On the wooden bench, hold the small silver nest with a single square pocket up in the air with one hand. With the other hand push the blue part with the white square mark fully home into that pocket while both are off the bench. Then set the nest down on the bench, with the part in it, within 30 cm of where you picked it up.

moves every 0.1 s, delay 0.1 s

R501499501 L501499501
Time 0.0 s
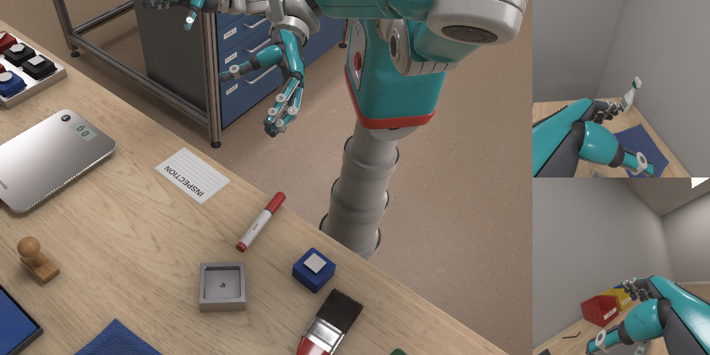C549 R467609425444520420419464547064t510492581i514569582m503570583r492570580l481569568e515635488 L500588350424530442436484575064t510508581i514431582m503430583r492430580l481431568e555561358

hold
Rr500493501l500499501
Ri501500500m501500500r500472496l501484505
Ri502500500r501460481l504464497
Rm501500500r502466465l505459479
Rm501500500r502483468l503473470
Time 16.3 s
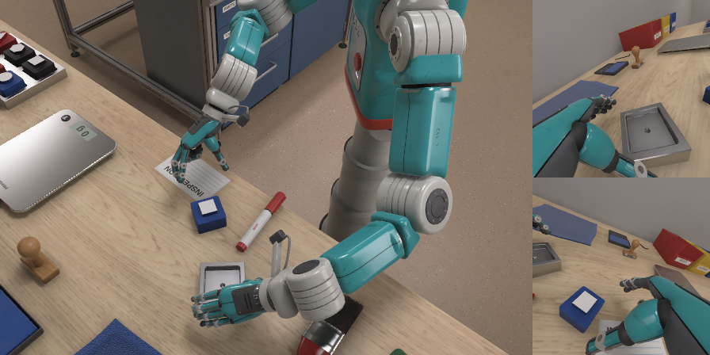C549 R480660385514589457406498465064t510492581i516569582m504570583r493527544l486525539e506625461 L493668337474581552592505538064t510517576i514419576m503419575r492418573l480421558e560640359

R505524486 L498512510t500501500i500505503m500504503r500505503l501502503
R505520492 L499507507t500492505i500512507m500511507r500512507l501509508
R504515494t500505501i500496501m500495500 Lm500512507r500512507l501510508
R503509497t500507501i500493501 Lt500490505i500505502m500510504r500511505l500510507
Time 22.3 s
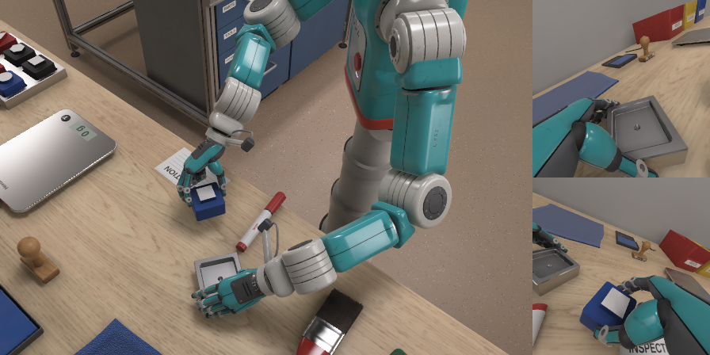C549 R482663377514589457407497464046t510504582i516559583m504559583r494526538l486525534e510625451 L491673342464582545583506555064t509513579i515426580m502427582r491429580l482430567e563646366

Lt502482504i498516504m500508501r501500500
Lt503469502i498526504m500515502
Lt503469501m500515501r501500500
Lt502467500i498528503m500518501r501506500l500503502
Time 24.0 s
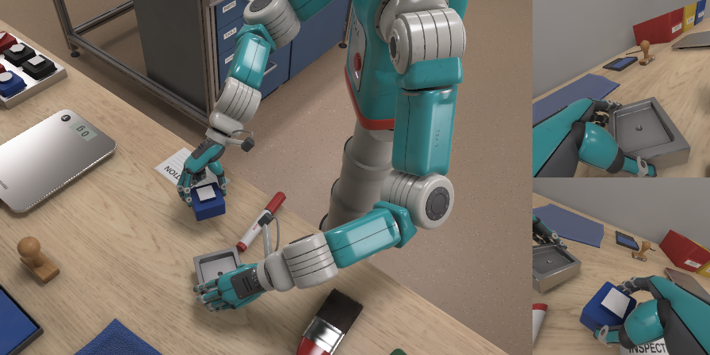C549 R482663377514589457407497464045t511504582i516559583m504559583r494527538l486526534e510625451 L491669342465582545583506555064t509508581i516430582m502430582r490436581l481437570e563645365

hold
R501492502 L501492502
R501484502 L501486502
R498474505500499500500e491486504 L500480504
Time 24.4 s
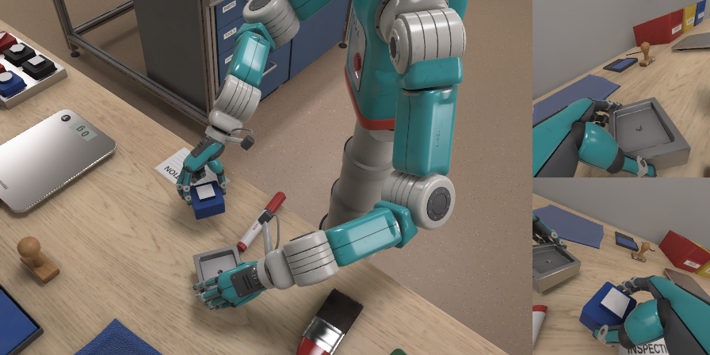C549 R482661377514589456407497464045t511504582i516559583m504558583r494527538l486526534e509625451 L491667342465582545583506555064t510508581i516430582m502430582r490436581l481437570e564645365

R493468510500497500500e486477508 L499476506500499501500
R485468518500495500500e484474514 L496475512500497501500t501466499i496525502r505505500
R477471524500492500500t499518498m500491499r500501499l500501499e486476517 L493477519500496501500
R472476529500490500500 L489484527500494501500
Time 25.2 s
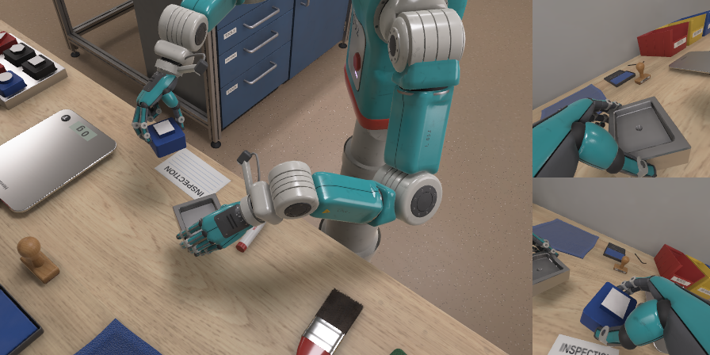C549 R464641394523589460415498447045t509504582i516559583m504559583r494528537l485527533e501611463 L483655358458581540575507565064t509508581i515430582m502430582r490436580l481437570e561648369

R490493512500496500500 L486498534500493502500t500466499r505506501
R497496507 L486497534500493501500
R501498503 L486497533500493501500
R502499502500500501500 L488497530500493501500e485502517
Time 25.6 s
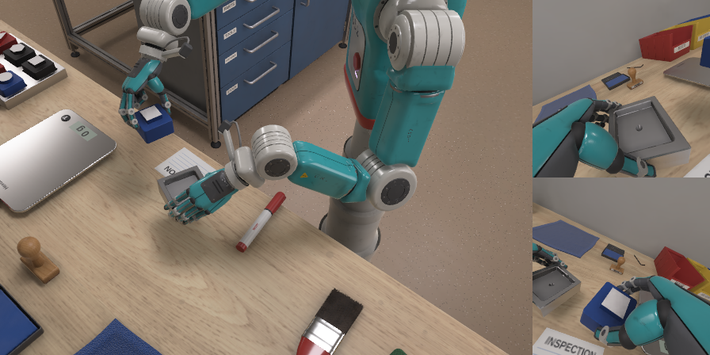C549 R460639398525589462418498443045t509504582i516559583m504559583r494528537l485527533e500610464 L476655372452580535567508573064t509508581i515430582m502430582r491436581l481437570e555652380

Rt502518498 L490498525500494501500e489500509
L493498519500496501500e491499504
L496498513500498501500e493499502
L499498507e495499501
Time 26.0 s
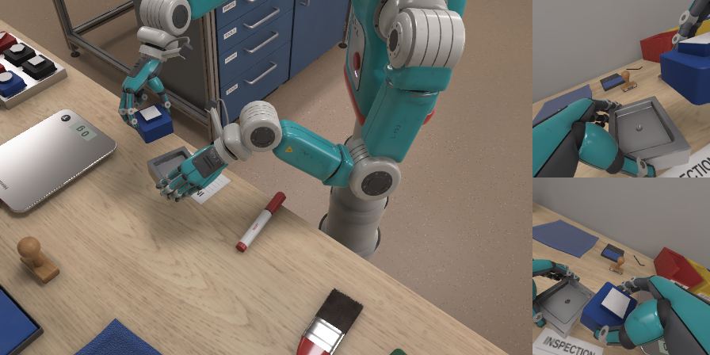C549 R460639398524589462418498443045t510504582i516559583m504559583r494528537l485527533e500610464 L472654381448580531562509578064t509508581i515430582m502430582r491436581l481437570e550653385

Le496500500
hold
hold
Lt501467499i495525502m501518500r505506500
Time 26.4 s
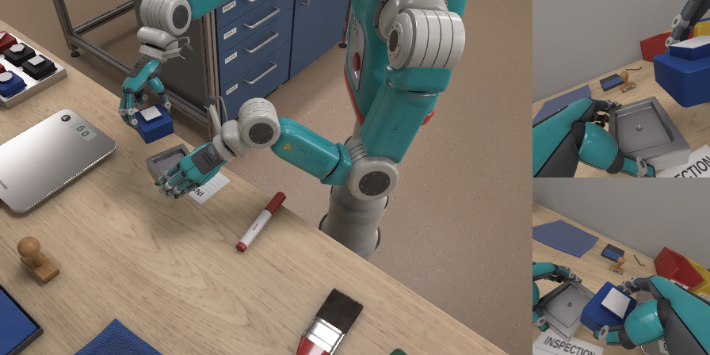C549 R460639398524589462418498443045t510504582i516559583m504559583r494528537l485527533e500610464 L471654382448580531561510578064t509508581i515430582m502430582r491436581l481437570e550653385

L501498501500499500500
hold
R504499502
L502499501
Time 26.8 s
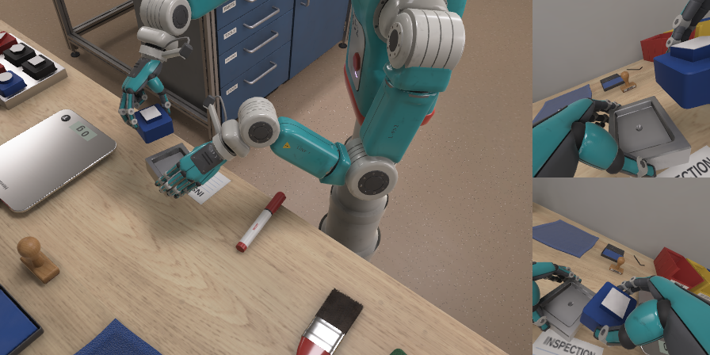C549 R460639398524589462418498443045t510504582i516559583m504559583r494528537l485527533e500610464 L471654382448580531561509579064t509508581i514430582m502430583r490436581l481437570e550653386

hold
hold
R502498502
hold
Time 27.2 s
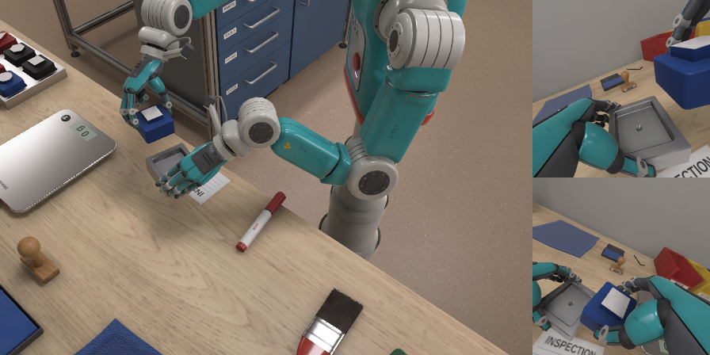C549 R460639398524589462418498443045t510504582i516559583m504559583r494528537l485527533e500610464 L471654382448580531561509579064t509508581i514430582m502430583r491436581l481437570e550653386

R504499500499500499500
R506500497499500497500 L501498501499500499500e496497494
R509501491499499495500 L501498501498500498500e494496491
R513502485498499494500 L500498501498500497500t500468499i497524502m500518500e493496492
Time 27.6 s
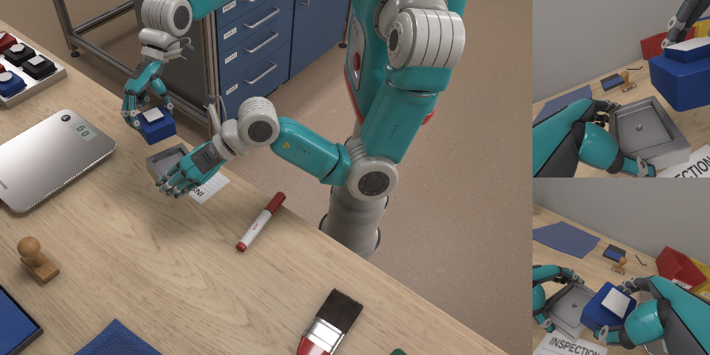C549 R461639396527588461418500443045t510504582i516559583m504559583r494528537l485527533e500610463 L471654382449580530561510579064t509508581i514430582m502430583r491436581l481437570e550652385

R516503483497500493500 L500498501498500497500e492497495
R516504483497500492500e504500482 L501498501499500498500
R513506486498499493500e505498483 L501498502499500498500
R509506491498499495500e505499486
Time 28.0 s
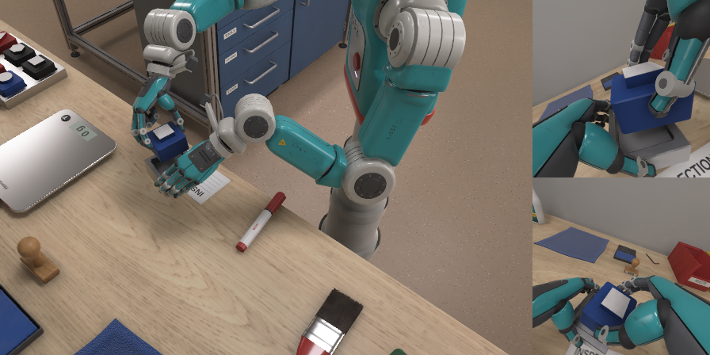C549 R467641388537583458419507442045t510504582i516559583m504559583r494528537l485527533e502610457 L471654382452583528561509579064t510508581i514430582m502430583r490436581l481437570e548651382

R506505497
R505503500
R504501501
R503501502t503516499i499490500m501489498
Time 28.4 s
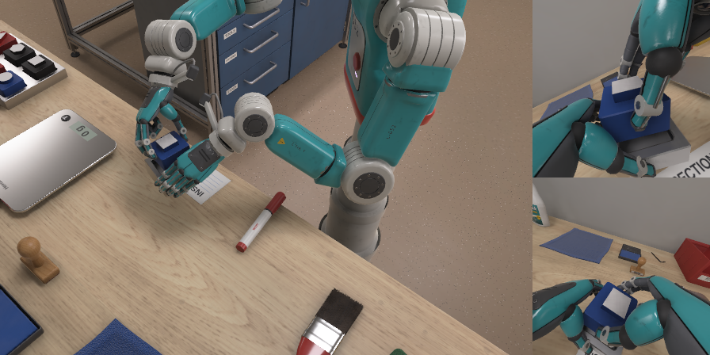C549 R468643386540581457420508441045t508504582i516559583m504560583r494528537l485527533e503610454 L471654382452583528561509579064t509507581i514430582m502430583r490436581l481437570e548651382

hold
hold
Rt503517499i499491500
hold
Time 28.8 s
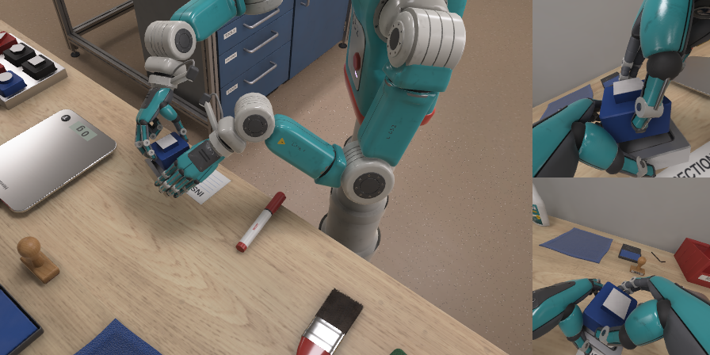C549 R468643386540581457419508441046t509504582i515559583m504559582r494528537l485527533e503611454 L471654382452583528561509579064t509508581i514430582m502430583r490436580l481437570e548651382

R504499502
hold
hold
Rt504517498
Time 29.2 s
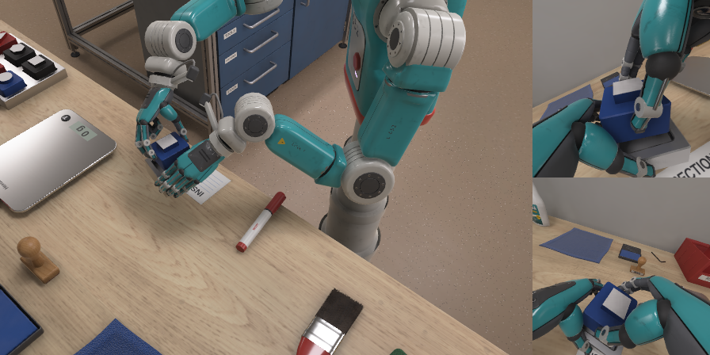C549 R468643386540581457420508441046t509504582i515559583m504559582r494528537l485527533e503611454 L471654382452583528561509579064t509508581i514430582m502430583r490436580l481437570e548651382

R504501501502500501500
R504504500503501502500
R504504500503501502500
R504504501
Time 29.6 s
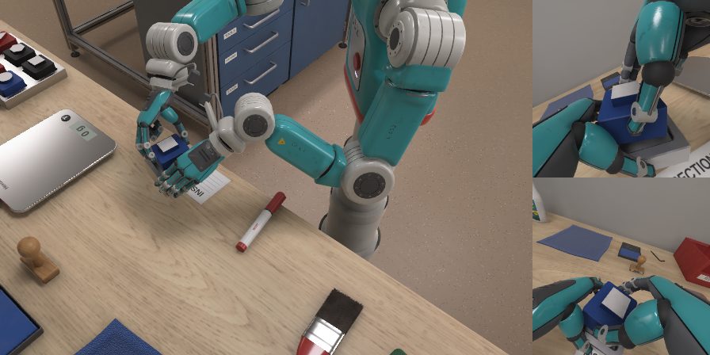C549 R468645386538583459419509442045t511504582i515559583m504558582r494528537l485527533e503611453 L471654382452583528561509579064t509507581i514430582m502430583r490436581l481437570e548651382

R503503502t500518498i500491500m500491499
R501501503
R501500503500500502500
R502501502501500503500
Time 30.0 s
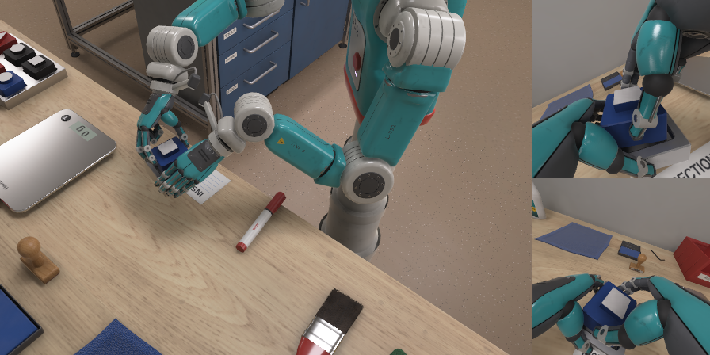C549 R468646386537584460419509442046t511503582i515559583m504558582r494528537l485527533e503611452 L471654382452584528561509579064t510507581i514430582m501430583r491436580l481437570e547651382

R503501502502500505500 Lt498469499m501518500r504507501
R505501502502500507500
R506502502502500508500
R505502502502500508500e498496503
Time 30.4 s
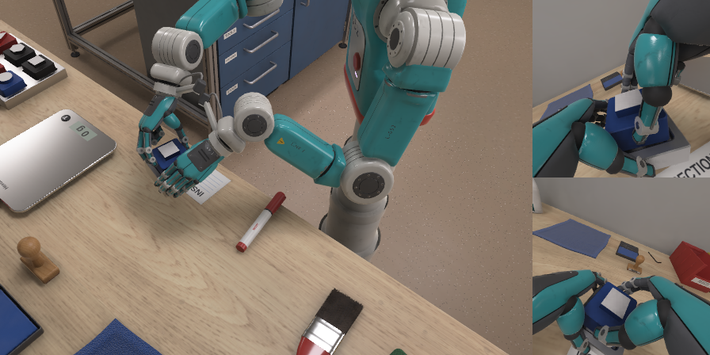C549 R468647386530587462418504442046t510503582i515559583m504558582r494528537l485527533e503611454 L471654382453584528561509579064t508507581i514430582m502430583r490436581l481437570e547651382

R505502501502500507500
R505503501501500504500t500518498i500492500
R504503502500500502500
R503502502500500501500
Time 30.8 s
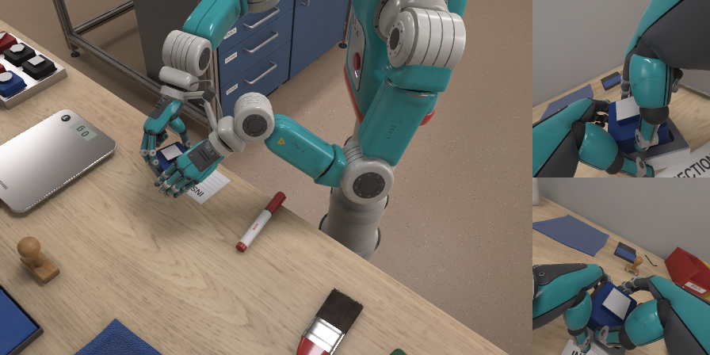C549 R469649386523590464418498442045t510503582i515559583m504559582r494528537l485527533e502610455 L471654382452584528561509579064t508507581i514430582m502430583r490436581l481437570e547651382

R503501502
hold
L502498501t502469499i497523503m501519500r505506501
hold
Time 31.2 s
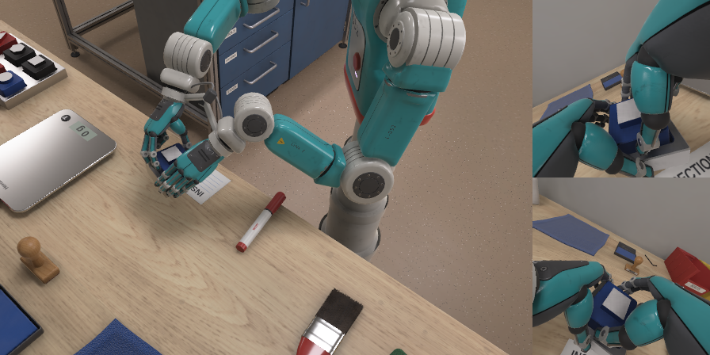C549 R469649386523591464418498442046t509503582i516559583m504559582r494528537l485527533e502610455 L471654382453584528561509579064t507507581i514430582m502430583r490436581l481437570e547651382

hold
R502500502t501513499i500494500m500493499
R502501502t500504500i500498500m500498500
Rt500499500i500502500m500501500 Lr504505500
Rt500497500i500504500m500504500
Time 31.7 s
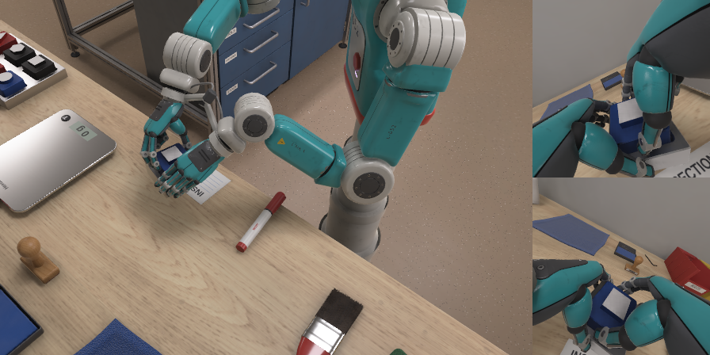C549 R469650386523591464418498442047t510502582i516559583m504559582r494528537l485527533e502611455 L471654382453584528561509579064t508507581i514430582m502430583r490436581l481437570e547651382

Rt500495500i500506500m500506500
R503498502t500489499i500509499m500511500r500498502l500500502
R501492504t500492499m500508500r500499504l501498503
R499484508r500499503l500499503
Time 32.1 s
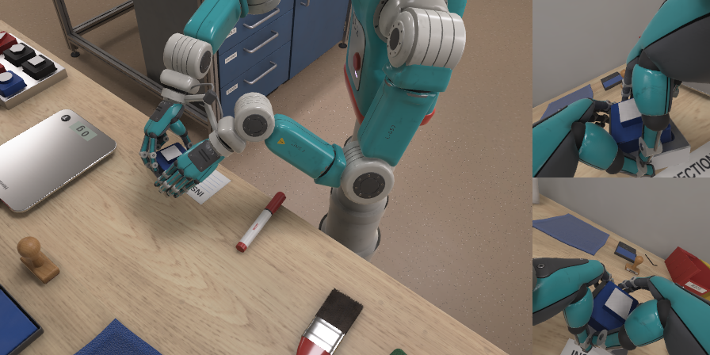C549 R469650386523591464418498442059t509496582i516565583m504565583r494528537l485527534e502611455 L471654382453584528561509579064t509507581i514429582m501430583r490436581l481437570e547651382

R496477513r500500502
R494474519t501500500r500501503l500500501
R490477529r500500503l501500503
R488482538
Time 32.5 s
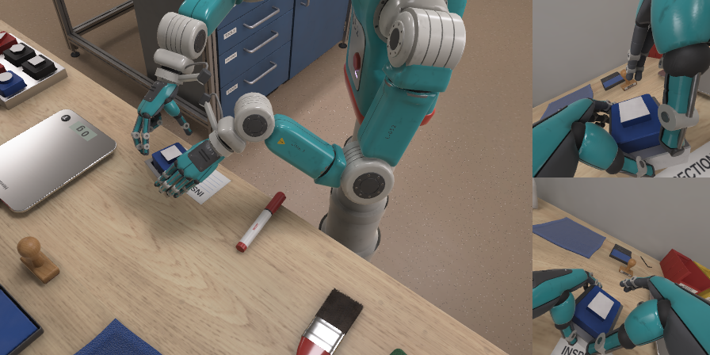C549 R466641390523591464418498442064t510492581i516569582m504570583r494527541l485526537e500606460 L471654382453584528561509579064t508507581i514429582m501430583r490436581l481437570e547651382

R487486542
R487489540l500500501e499495526
R490492531
R495494521
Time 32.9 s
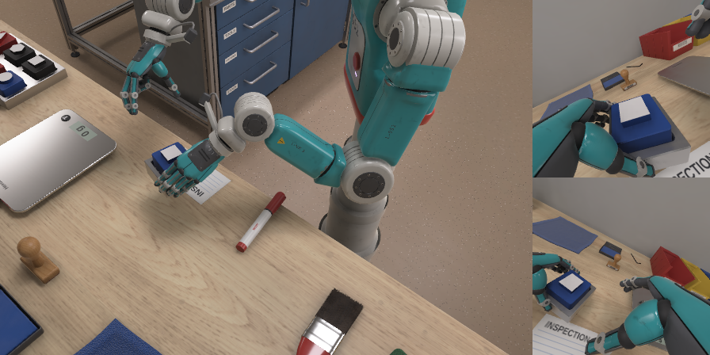C549 R459635408523591464418498443064t510492581i516569582m504570583r494527543l486526539e499603475 L471654382453584527561509579064t508507581i514430582m501430583r490436581l481437570e547651382

R499497511
R501499504
hold
hold
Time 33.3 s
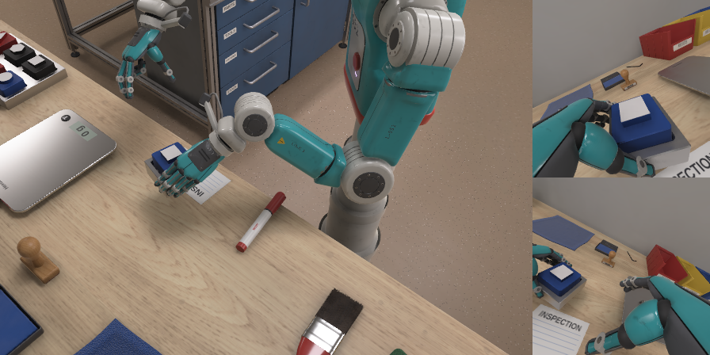C549 R458634412523591464418498442064t510492581i516569582m504570583r494527543l486526539e499603476 L471654382453584527561509579064t509507581i514430582m501430583r490436581l481437570e547651382

hold
hold
L502499495500501501500
L503501486500503501500
L505503476500505501500
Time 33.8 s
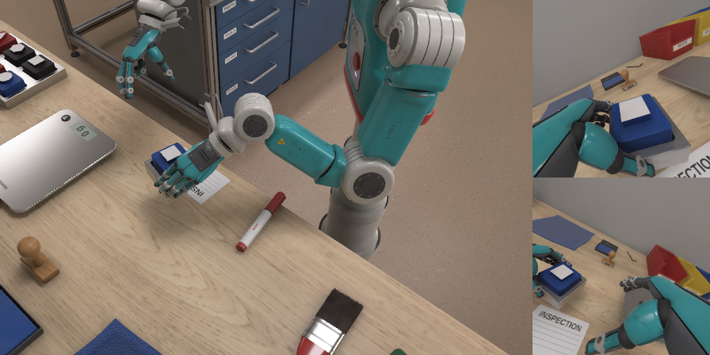C549 R458634412523591464418498442064t510492581i516569582m504570583r494527543l486526539e499603476 L471654382452583528562509578064t509507581i514429582m501430583r490436581l481437570e548651382

L507504467500506501500
L507504460500508502500
L507505457499508502500
L507509462499507502500
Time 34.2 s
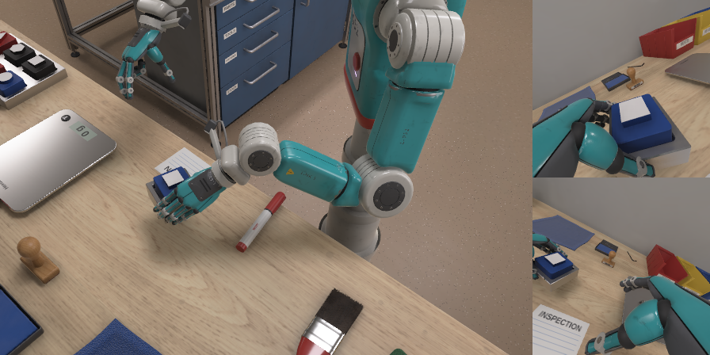C549 R458634412523591464418498442064t510492581i516569582m504570583r494527543l486526539e499603476 L473657368454583532568510572064t508507581i514430582m501430583r490436581l481437570e553649372

L506513470500505502500
L504519483500503501500t501469499r505506501
L503523494
L502521500
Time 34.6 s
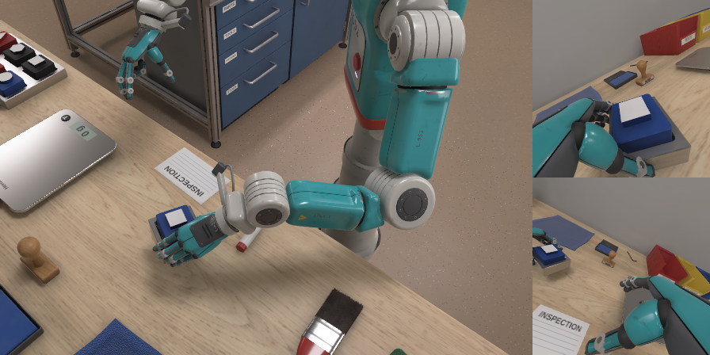C549 R458634411523591464418498442064t510492581i516569582m504570583r494527543l486526539e499604477 L475664355455582535574512566064t508507581i514430582m501430583r490436581l481437570e557645365

L502515502
L501510501
L501508501
hold
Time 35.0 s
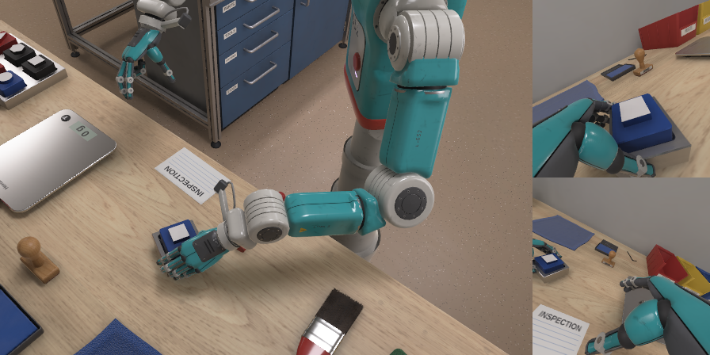C549 R458634412523591464418498442064t510492581i516569582m504570583r494527543l486526539e499604476 L475671355455582535574512566064t509507581i514430582m501430583r490436581l481437570e557646367

L502500502m500519500r505504500
hold
hold
L501501501t498475501i498517503m501514500r502503500
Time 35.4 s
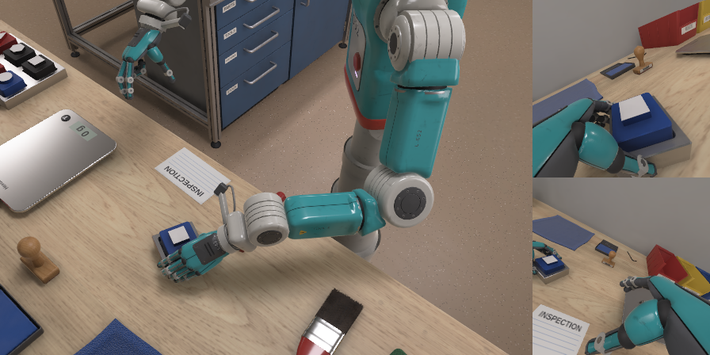C549 R458634411523591464418498442064t510492581i516569582m504570583r494527543l486526539e499604476 L475672355455582535574512566064t511507581i514430582m501430583r490436581l481437570e557646367

Lt499492502i499506502m500505501r501501500
Lt499501500i500499500m500499500r500499500l500499500
Lt499503499i500497498m500497498r500496500l500497499
Lt500503499i500494497m500495497r500494499l500496498
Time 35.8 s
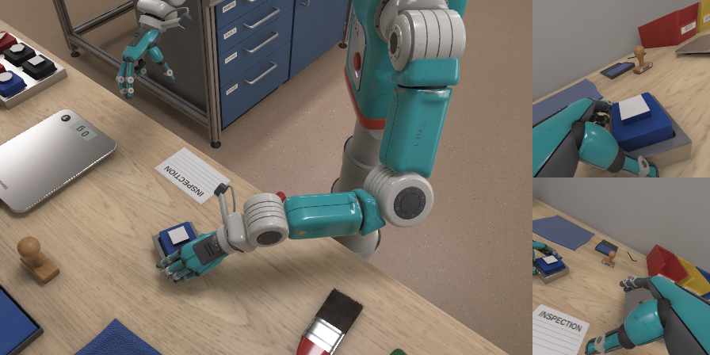C549 R458634412523591464418498442064t510492581i516569582m504570583r494527543l486526539e499604476 L475672355455582535574512566064t511510580i514428581m501429583r490436581l481436570e557646367

Lt500510495i499484488m501485489r500480490l499485489
L504494499t500516487i499483486m501487491r501483491l499485489
L507487497t498512489i500488489r502488493
L510479494t498505494i500497496m501497497r502494496
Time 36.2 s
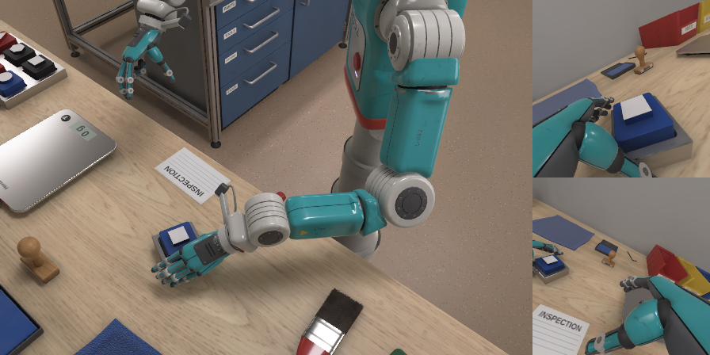C549 R458634412523591464418498442064t510492581i516569582m504570583r494527543l486526539e499604476 L475671354455582535574512566064t511522574i513413571m502416574r490418573l481423561e557646367

L512474493t499501499i500503502m501499499l500497496
L512467494i500503503
L510462495t501499501r500499499e505487484
L508461496
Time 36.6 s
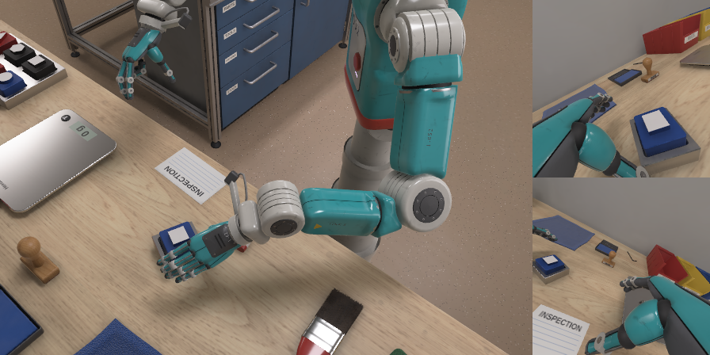C549 R458634411523591464418498442064t510492581i516569582m504570583r494527543l486526539e499604476 L480657351455582535574512566064t510524571i514414571m503414572r492414570l480419556e562642360

L506463498
L504471499
L503481500
L503491500
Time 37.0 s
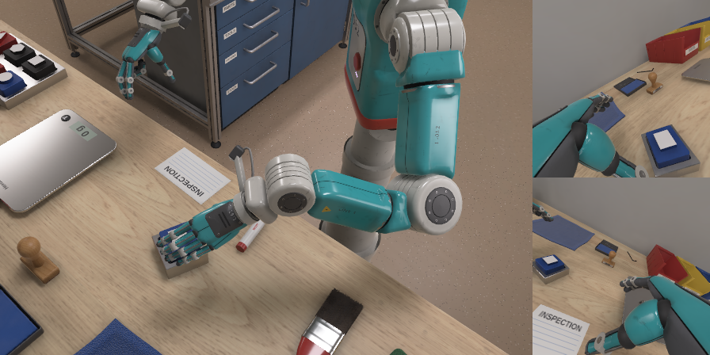C549 R458634411523591464418498442064t510492581i516569582m504570583r494527543l486526539e499604476 L481646350455582535574512566064t510523571i514414572m503414572r492414570l480419556e562638357

L502496501
hold
hold
hold
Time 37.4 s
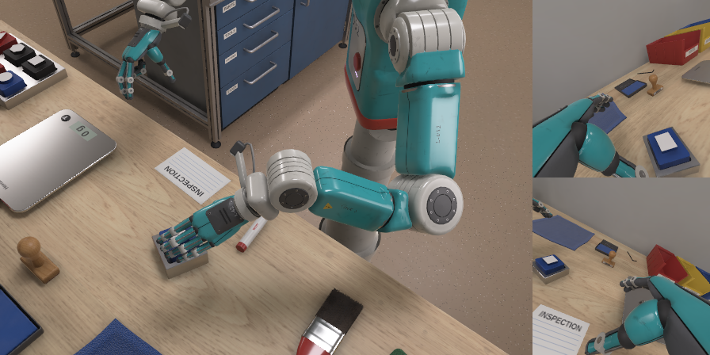C549 R458634412523591464418498442064t510492581i516569582m504570583r494527543l486526539e499604476 L482644350455582535574512566064t510523571i514414572m503414572r492414570l480419556e562637356

hold
hold
hold
hold
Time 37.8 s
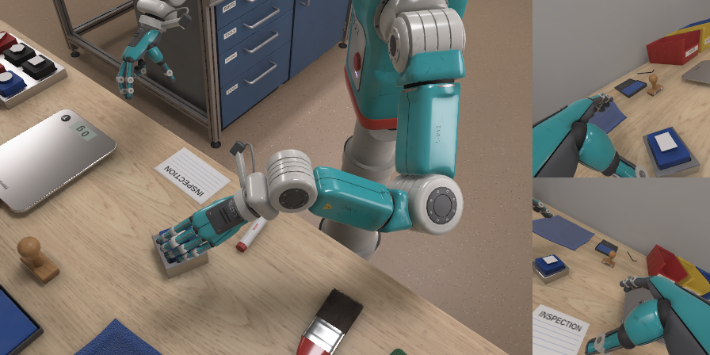C549 R458634411523591464418498442064t510492581i516569582m504570583r494527543l486526539e499604476 L482644349455582535574512566064t510523571i514414572m503414572r492414570l480419556e562637356

hold
hold
hold
hold
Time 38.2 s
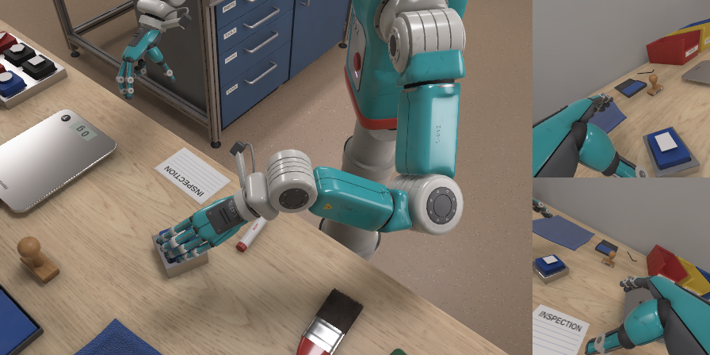C549 R458634411523591464418498442064t510492581i516569582m504570583r494527543l486526539e499604476 L482644349455582535574512566064t510523571i514414572m503414572r492414570l480419556e562637356

done
